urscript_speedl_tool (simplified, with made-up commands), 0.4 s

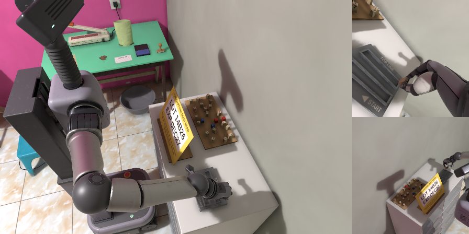R 140 823 320, 0 100 0, 97 0 25, 5, tips 13 27 104, 13 50 105, 5 38 53, -9 36 47. Base. Camera 899, -1 76 65, 100 2 0

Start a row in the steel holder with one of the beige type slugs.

speedl(in_tool([0.010, 0.008, 0.016, -0.03, 0.02, 0.00]), a=5)
rq_move(255)
set_thumb([0.000, 0.000, 0.000])
set_index([0.000, 0.000, 0.000])
set_middle([0.000, 0.000, 0.000])
set_ring([0.000, 0.000, 0.000])
set_base([0.000, 0.000, 0.000])
